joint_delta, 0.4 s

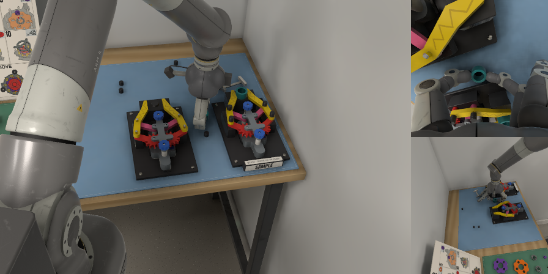R joints 1 49 -21 91 11 50 -46, 650 -170 815, 3 0 -100, 100 -1 3, 28, tips 0 -28 157, 30 118 163, 0 23 159, -30 119 161. Torso joints 734. Base. Camera -263 -258 1658, 70 6 -71, 14 -99 5

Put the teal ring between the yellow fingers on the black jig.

R495478493502484523500485t500505499i500491507m500494498r500487509 B500500500
